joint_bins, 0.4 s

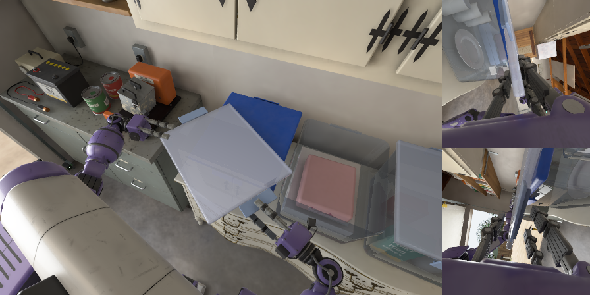R joints -7 27 7 120 -68 64 16, 365 -115 281, 36 93 1, 0 1 -100, 52. L joints 28 45 10 55 -52 102 -2, 508 348 279, 17 -99 0, 0 0 100, 21. Torso joints 544. Camera 91 -134 981, 51 28 -81, 44 -90 -4

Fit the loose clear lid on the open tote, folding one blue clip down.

144 122 111 125 110 116 138 103 128 128 128 128 128 128 128 0 128
